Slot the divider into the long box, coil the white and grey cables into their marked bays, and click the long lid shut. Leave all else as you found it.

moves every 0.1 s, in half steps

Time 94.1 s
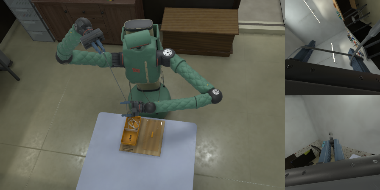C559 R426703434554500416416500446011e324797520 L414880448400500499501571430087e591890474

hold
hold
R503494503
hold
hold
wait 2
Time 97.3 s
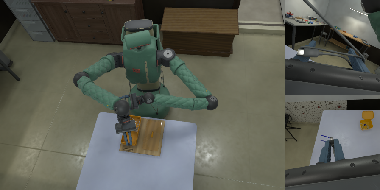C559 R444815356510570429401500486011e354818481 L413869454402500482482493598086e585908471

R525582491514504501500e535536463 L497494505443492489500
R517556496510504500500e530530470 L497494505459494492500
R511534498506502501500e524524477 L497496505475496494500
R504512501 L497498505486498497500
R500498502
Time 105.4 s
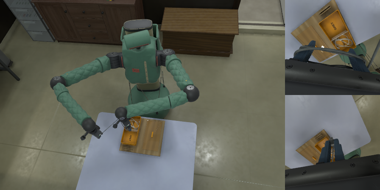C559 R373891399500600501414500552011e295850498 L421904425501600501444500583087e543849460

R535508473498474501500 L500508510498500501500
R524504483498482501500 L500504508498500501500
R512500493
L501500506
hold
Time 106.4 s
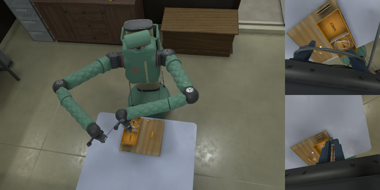C559 R377903394500600501408500539011e298854493 L420916426501600501442500581087e542853458

R493608494e493550484 L492610498e489564477
R493618494e494556482 L492618498e489570477
R493620494e498556481 L492620498e487574476
R495612497e500554482 L494612499e488568481
R496594499e502548482 L498594501
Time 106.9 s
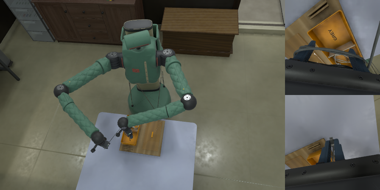C559 R375933393500600501408500539011e296865491 L418946424501600501442500581087e539867453

R498578500e504540484 L499580504
R502566500e508536481 L501568504
R502566500e508536483 L501566504
R502560499 L501560504
R502550500 L501552504
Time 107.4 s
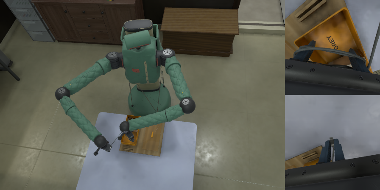C559 R375951393500600501408500539011e295873489 L418964424501600501442500581087e538877451

R502536500 L501536504
R500522500 L499524504497504503494
R502510500 L499512504499502504500
L501504504499498504490
R505496503498500500500 L500498502497490503490
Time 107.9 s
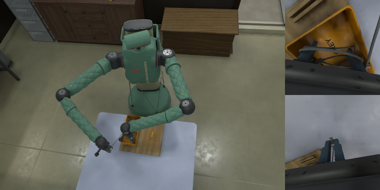C559 R375956393500600501408500539011e295876488 L418968424501600501440500580070e537881450

R509496506 L500496502498482501490
R512496509 L498496501500476502490
R514496509 L498496501500470502490
R513496507 L498498500500470502490
R511496507 L500498500500476500490
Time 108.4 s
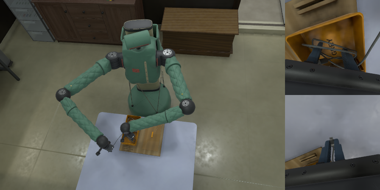C559 R377955394500600500408500539011e295876488 L418968424500600500423500564047e537881450

L500498500500484500500
R503496505 L500494502
L501486502
L501474502e492490500
Re511502488 L502456500e495480503
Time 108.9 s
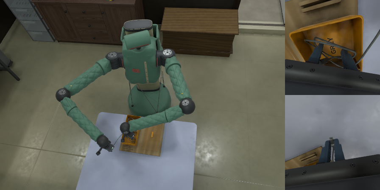C559 R378956394500600500408500539011e295876488 L418965424500600500420500560047e537879451

L501440502e500482502
L501430502e501482502
L501428502e497476503
L502430500
L500434502
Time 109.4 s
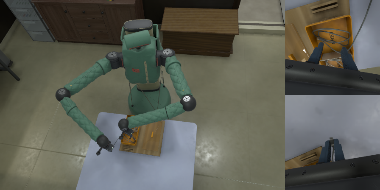C559 R378955395500600500408500539011e295875488 L418948424500600500420500560047e539870452

L501450502
L501466502
L502482500
L502490500
hold
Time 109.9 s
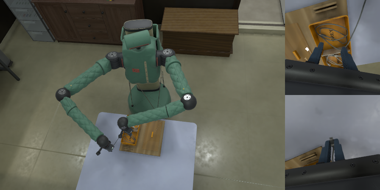C559 R378955394500600500408500539011e296875488 L418942424500600501420500560047e539867453

hold
hold
hold
hold
hold
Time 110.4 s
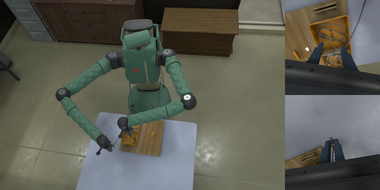C559 R378955395500600500408500539011e295875488 L418942424500600500420500560047e539867453

hold
L515482506500498500500
R504496501500498500500 L533466510498494500500
R514494493500490500500 L556448515498490500500e547478519
R526490484500480500500 L574438519500488500500e562472527
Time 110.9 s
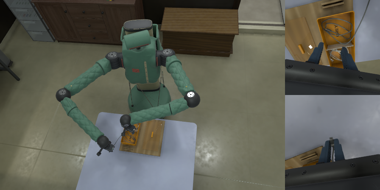C559 R380955393500600500406500534011e296875487 L426935426500600499417501555047e545863456

R546486470500462502500 L586436520502486500500
R565482460498446501500 L593444522500482500500
R583482460498432500500e576510440 L613450527500480500500e598488546
R592484466500424500500e580508441 L632452531500478500500e615490560
R595486479500424500500e577510444 L652452536500478500500e628496575
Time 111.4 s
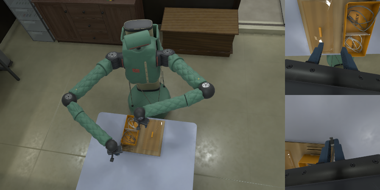C559 R398952384500600500402500480011e310875476 L454921432500600499409500541047e571856469

R590490492500426500500e569516452 L661456540502478500500e634504587
R585494507498426500500e556516462 L663460540502478500500e631512597
R579498521498424500500e549516468 L660462537500478498500e622520601
R576498536500416500500e541516475 L660466537500480498500e615528607
R576500551500404500500e536516478 L662466538500480498500e611532614
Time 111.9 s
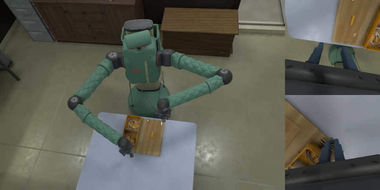C559 R420951388500600500440500420011e322876468 L497912442499600499403499522047e607859497

R569500563500398500500e526514484 L649468537502480499500e594534608
R561502574500394500500e517514488 L632470533502480499500e574536595
R546502576500392500500e508516492 L603478526500482498500e553532574
R536502574502394499500e503516495 L572484517500486498500e534522549
R523502575502394499500e499518498 L539490509500490498500
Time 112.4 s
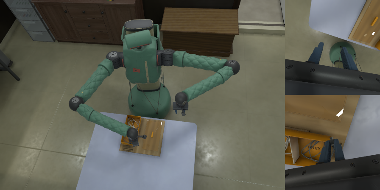C559 R434952407500600500533500405011e324878467 L526906449499600500400499507047e626867522

R516502574500394500500e491516502 L514494503500492498500
R504502571500392500500e484514507
R494504568500392500500e479514510 L500496502500498500500
R483506564500392500500e474516513
R473506555502394500500e470518515
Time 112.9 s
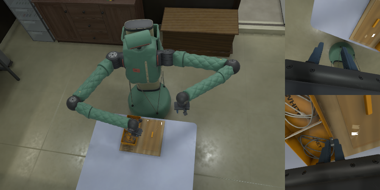C559 R434954425500600499597500474011e318880470 L527906449500600500400500504047e627867524

R465506543502396500500e465518518
R460506530500400500500e467518519
R463506518500410500500e476516515
R467508511500422500500e478514513
R476512505500450500500e490514506
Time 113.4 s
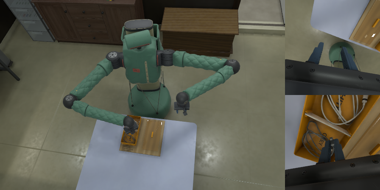C559 R425956430500600500585500552011e309883476 L527906449500600500400500504047e627868524

R487516501500478500500e500518498
R496524501500492500500
R500526502
R500526502
R500520502500500500511
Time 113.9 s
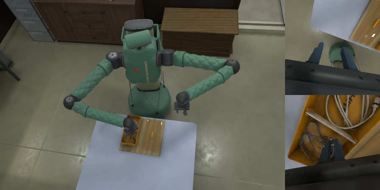C559 R424963430500600500582500557011e308887476 L527906449500600500400500504047e627867524

hold
hold
hold
R498498501
hold
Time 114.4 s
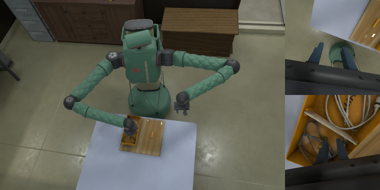C559 R424964430500600500582500557022e308888476 L527906449500600500400500504047e627867524

hold
hold
hold
hold
R496498501 L494496501
hold
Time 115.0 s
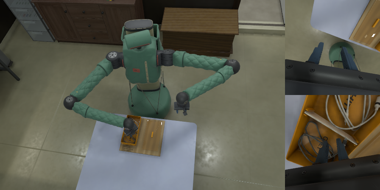C559 R424964430500600500582500557022e308888476 L526906449500600500400500504047e627867523

hold
hold
R500478502
R500458502
R498438501e504470501
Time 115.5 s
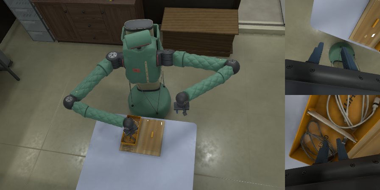C559 R424960430500600500582500557022e308886476 L526906449500600500400500504047e627867523

R497428497
R490432481
R483446465
R481460459 L498498501
R483472465
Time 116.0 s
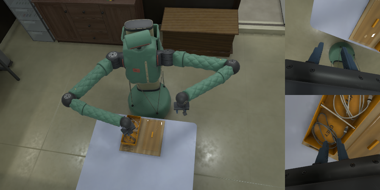C559 R421946424500600500582500557022e307879478 L526906449500600500400500504047e627867523

R490482479
R495492495
hold
hold
R478492505500506500508e490496508 L482508498
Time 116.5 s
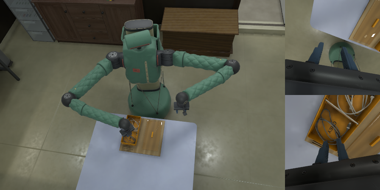C559 R420944421500600500582500557022e307879478 L526907449500600500400500504047e627867523

R453486509500512500525 L462522489500502500497
R420480516498520500500 L437538481500504498500
R397476521500526500540e431502560 L417552477500506500500e451488421
R378470523500532500540e422498572 L404562471500506500500e439490410
R377468525500532500540e424498579 L400564471498506500500e435496407
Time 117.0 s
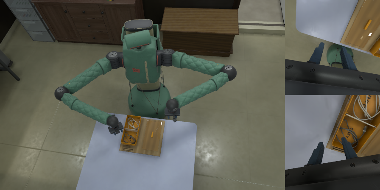C559 R395938425500600500593500538058e291877492 L507920442500600501400500508044e617865508

R375468524500532500538e427504582 L400568470498508500500e426504403
R375468524500534500537e431506584 L399568468500508502500e422508404
R378468523500532500500e440508582 L399566468500508502497e418512405
R390472521502528500508e450508573 L401566468498508501500e414518410
R411476518502524500500 L403570469498506500500e410526411
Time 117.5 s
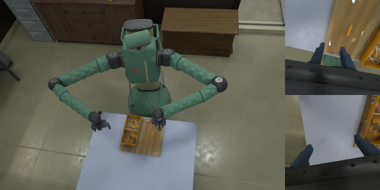C559 R364931431501600500599499510110e273878516 L480938434500600500401500515041e598866485

R441484513500516502500 L410574471500506500500e412530420
R471490508500508502500 L427584477500506502500e427540434
L452590485e446548450
L479576493e470540470
L494554499
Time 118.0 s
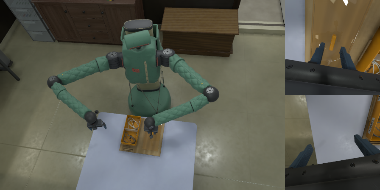C559 R358930432500600500600500505110e269878522 L466960429500600500402500518041e582874470

L501524502
L501506502
hold
hold
hold
R502496500
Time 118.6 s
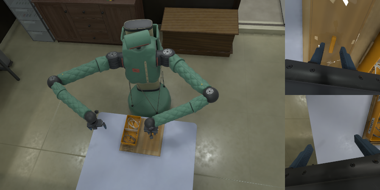C559 R358930432500600500600500505110e269878522 L466962429500600500402500518041e581876470

R504496501 L504498501
R504496499 L506498501
hold
R504496501
hold
R501496502
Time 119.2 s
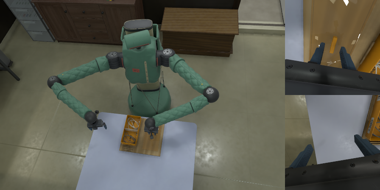C559 R359930432500600500600500505110e269878521 L466962429500600500402500518041e582876470

L502500500
L500508500
L500516500
L500520500
L500518502500500500460
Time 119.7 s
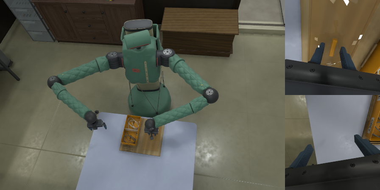C559 R359930432500600500600500505110e269878521 L466966428500600500402500518041e581878469

hold
L501502502
hold
hold
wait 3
L501476502
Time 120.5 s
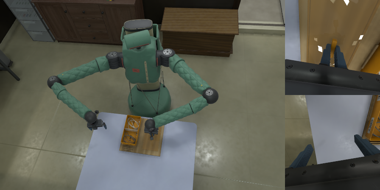C559 R359930432500600500600500505110e269878521 L466967429500600500402500518011e581879469

L501450502
L500424502e495470503
L491414504e491462502
L469430509e474468490
L443458515e453480475
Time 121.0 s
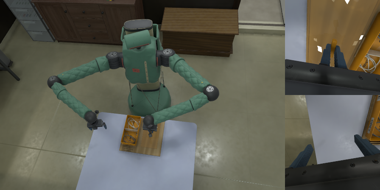C559 R359929432500600500600500505110e269878521 L463950429500600500402500518011e580870470

L410484524
L388494529
L372496536e386498445
L372496536e384498450
L392498532e398504460
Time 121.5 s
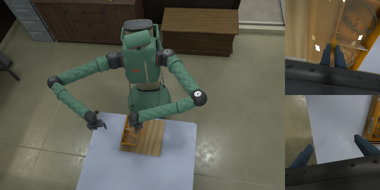C559 R359930432500600500600500505110e269878521 L434949437501600500402501518011e555867458

L418502526e419510471
L449514515e445516479
L475524509
L493518503
hold
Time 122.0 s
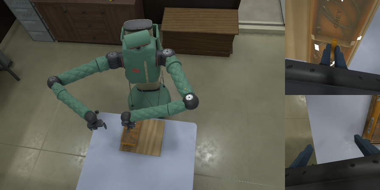C559 R359930432500600500600500505110e270878521 L421953440500600500402500518011e543869454

hold
hold
hold
hold
L503500503
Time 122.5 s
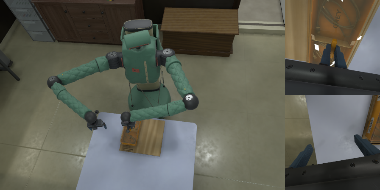C559 R359930432500600500600500505110e269878521 L421953440500600500402500518011e543869454

L503504503498500501500
L502506500
L502506500
L501506502
L501506502
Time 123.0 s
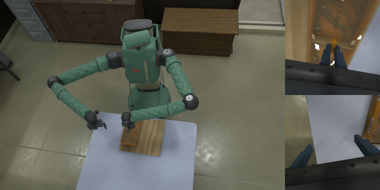C559 R359930432500600500600500505110e269878521 L421955440500600499402500518011e544870454

L501504502
L501504502
L501504502
L502506500
L501496502500500500500
hold
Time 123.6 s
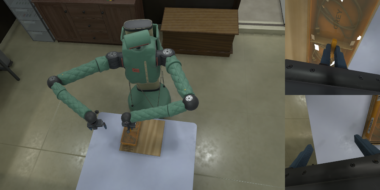C559 R359930432500600500600500505110e269878521 L421956440500600500402500518011e543871453

hold
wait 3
L502498500
L502504500498500500500
L502510500
L501516502
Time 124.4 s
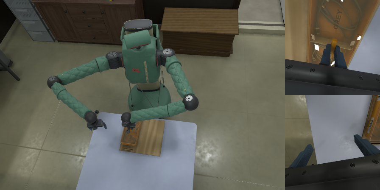C559 R359929432500600500600500505110e269878521 L421956440500600500402500518011e543871453

L501518502
L501520502
L501522502
hold
hold
